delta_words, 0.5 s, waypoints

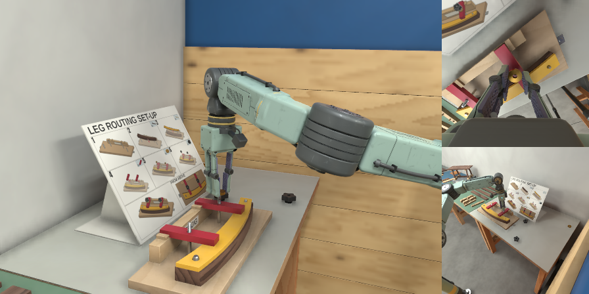R 5 311 894, 0 100 0, 82 0 57, 25. Base. Camera 424, 1 23 97, 100 -2 0

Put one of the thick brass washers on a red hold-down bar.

R down 13 close 9
